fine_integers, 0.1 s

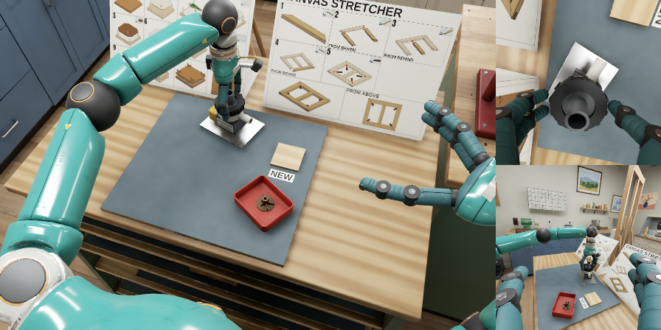R 412 -206 370, 37 93 -8, 93 -36 12, 126, tips 0 -75 146, 12 74 147, -12 74 147. L 657 186 105, 2 1 -100, -97 -22 -3, 77, tips 0 47 145, 12 -46 147, -12 -46 147. Base. Camera 16 -164 808, 54 26 -80, 38 -92 -5
41161,-20629,37045,-15086,-11634,-15179,12610,0,-7491,14558,1152,7365,14673,-1152,7365,14673,65702,18590,10494,-24360,19440,-155,7662,0,4739,14544,1152,-4630,14681,-1151,-4635,14678,0,0,0

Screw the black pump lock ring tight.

41170,-20632,37033,-15085,-11634,-15180,12610,0,-7487,14559,1151,7361,14675,-1151,7361,14675,65475,18535,13634,-24404,19294,-267,9032,0,5444,14544,1152,-5321,14683,-1151,-5289,14681,1,-16,-1
